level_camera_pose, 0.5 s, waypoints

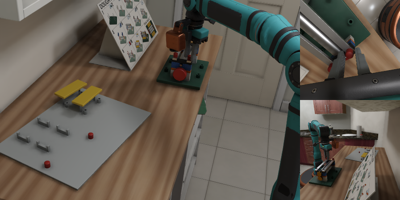R 194 678 1358, 0 100 0, 69 0 -72, 22. Camera 807, 3 55 84, 100 -6 0
R549670589500600500569500428022

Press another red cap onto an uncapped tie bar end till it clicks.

R540662580500600500569500428022
